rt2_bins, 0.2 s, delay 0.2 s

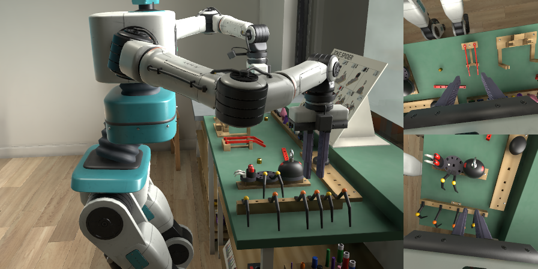R 475 -248 92, -1 1 -100, 100 7 0, 22. L 410 192 137, 0 0 -100, -2 100 0, 64. Base. Camera 161 -1146 497, 4 95 -31, 100 -5 -2

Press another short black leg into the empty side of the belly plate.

0 130 126 123 128 128 128 211 128 128 128 128 128 128 128 128 128 128
